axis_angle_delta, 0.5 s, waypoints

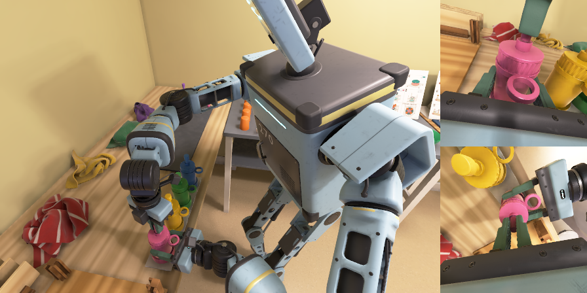R 499 76 155, 0 0 -100, -66 75 0, 11. L 501 77 71, 78 -60 -17, -61 -80 -1, 57. Base. Camera 445 464 718, -26 -75 -61, -95 32 1

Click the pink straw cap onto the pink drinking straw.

right position: 0.0 0.0 0.0; gripper: 2.8
left position: 0.0 0.0 0.0; rotation: 0.91 -0.36 0.18 0.1; gripper: 4.8
base: 0.0 0.0 0.0
